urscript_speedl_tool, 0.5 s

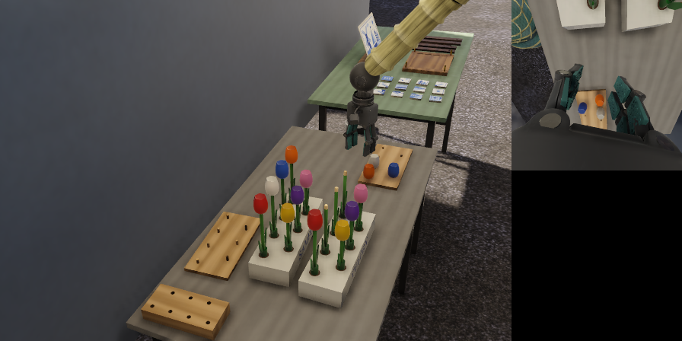R 288 814 1422, 0 100 -1, -70 0 72, 56. Base. Camera 1043, -3 53 85, 100 5 0

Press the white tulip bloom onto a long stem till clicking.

speedl(in_tool([-0.212, 0.082, 0.077, 0.00, 0.00, 0.00]), a=5)
rq_move(128)
set_base([0.000, 0.000, 0.000])
